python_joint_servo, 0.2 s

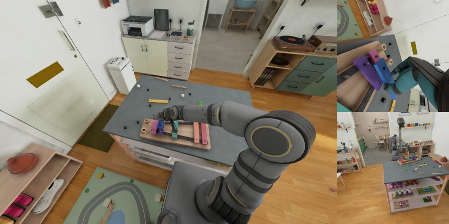R joints 19 20 64 124 7 8 -73, 376 309 103, 41 4 -91, -9 100 0, 14, tips 13 20 104, 13 55 105, 6 38 53. Torso joints 515. Base. Head 15 52. Camera 29 161 664, 58 17 -79, 26 -97 -1
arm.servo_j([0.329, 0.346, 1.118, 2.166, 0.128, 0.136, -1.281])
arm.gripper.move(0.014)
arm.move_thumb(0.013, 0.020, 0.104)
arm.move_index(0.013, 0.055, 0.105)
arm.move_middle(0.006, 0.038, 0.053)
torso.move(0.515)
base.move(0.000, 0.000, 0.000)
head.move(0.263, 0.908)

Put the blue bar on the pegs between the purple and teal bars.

arm.servo_j([0.765, 0.398, 1.462, 2.316, 0.142, 0.146, -1.432])
arm.gripper.move(0.000)
arm.move_thumb(0.014, 0.034, 0.101)
arm.move_index(0.015, 0.040, 0.101)
head.move(0.261, 0.908)
